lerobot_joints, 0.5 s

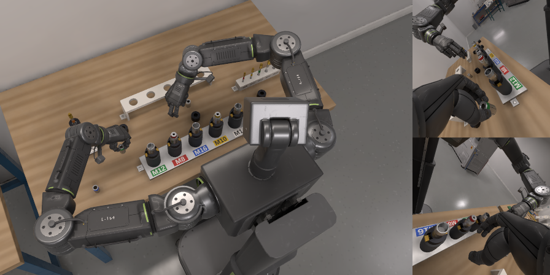R joints 96 22 -101 91 129 -60 -65, 447 38 192, 1 2 -100, -50 87 1, 37, tips 13 14 105, 20 64 105, 5 64 105, -8 34 52, -18 33 47. L joints 92 78 -101 112 118 -59 -59, 419 271 159, 0 0 -100, -14 99 0, 13, tips 12 -23 104, 19 -47 105, 5 -49 105, -8 -36 47, -18 -35 43. Torso joints 774. Base. Camera -158 322 1284, 38 -26 -89, -48 -88 5
{"right_j1.pos": 96.4, "right_j2.pos": 22.1, "right_j3.pos": -101.4, "right_j4.pos": 90.7, "right_j5.pos": 129.1, "right_j6.pos": -59.7, "right_j7.pos": -64.5, "right_grip.pos": 47, "right_thumb_x.pos": 12.5, "right_thumb_y.pos": 13.9, "right_thumb_z.pos": 104.7, "right_index_x.pos": 19.7, "right_index_y.pos": 63.7, "right_index_z.pos": 105.3, "right_middle_x.pos": 5.5, "right_middle_y.pos": 64.3, "right_middle_z.pos": 105.2, "right_ring_x.pos": -8.4, "right_ring_y.pos": 33.7, "right_ring_z.pos": 52.2, "right_little_x.pos": -18.2, "right_little_y.pos": 33.0, "right_little_z.pos": 46.8, "left_j1.pos": 91.8, "left_j2.pos": 78.3, "left_j3.pos": -100.7, "left_j4.pos": 112.3, "left_j5.pos": 118.3, "left_j6.pos": -58.8, "left_j7.pos": -59.1, "left_grip.pos": 16, "left_thumb_x.pos": 12.1, "left_thumb_y.pos": -22.8, "left_thumb_z.pos": 104.4, "left_index_x.pos": 19.5, "left_index_y.pos": -46.7, "left_index_z.pos": 105.0, "left_middle_x.pos": 5.1, "left_middle_y.pos": -49.3, "left_middle_z.pos": 105.4, "left_ring_x.pos": -8.2, "left_ring_y.pos": -36.2, "left_ring_z.pos": 47.1, "left_little_x.pos": -18.3, "left_little_y.pos": -34.7, "left_little_z.pos": 42.6, "t1.pos": 773.9, "forward.pos": 0.0, "left.pos": 0.0, "turn_left.pos": 0.0}

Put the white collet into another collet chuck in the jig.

{"right_j1.pos": 89.2, "right_j2.pos": 21.8, "right_j3.pos": -101.4, "right_j4.pos": 67.0, "right_j5.pos": 131.8, "right_j6.pos": -71.8, "right_j7.pos": -85.3, "right_grip.pos": 46, "right_thumb_x.pos": 12.5, "right_thumb_y.pos": 14.1, "right_thumb_z.pos": 104.7, "right_index_x.pos": 19.7, "right_index_y.pos": 63.7, "right_index_z.pos": 105.3, "right_middle_x.pos": 5.4, "right_middle_y.pos": 64.6, "right_middle_z.pos": 105.2, "right_ring_x.pos": -8.3, "right_ring_y.pos": 33.7, "right_ring_z.pos": 55.8, "right_little_x.pos": -17.8, "right_little_y.pos": 32.9, "right_little_z.pos": 48.1, "left_j1.pos": 97.5, "left_j2.pos": 74.6, "left_j3.pos": -97.3, "left_j4.pos": 121.2, "left_j5.pos": 118.1, "left_j6.pos": -62.0, "left_j7.pos": -48.2, "left_grip.pos": 0, "left_thumb_x.pos": 12.5, "left_thumb_y.pos": -35.4, "left_thumb_z.pos": 100.9, "left_index_x.pos": 18.5, "left_index_y.pos": -42.1, "left_index_z.pos": 103.3, "left_middle_x.pos": 5.2, "left_middle_y.pos": -42.4, "left_middle_z.pos": 102.5, "left_ring_x.pos": -8.2, "left_ring_y.pos": -36.4, "left_ring_z.pos": 46.9, "left_little_x.pos": -18.1, "left_little_y.pos": -34.7, "left_little_z.pos": 42.5, "t1.pos": 772.9, "forward.pos": -0.2, "left.pos": 0.0, "turn_left.pos": 0.0}
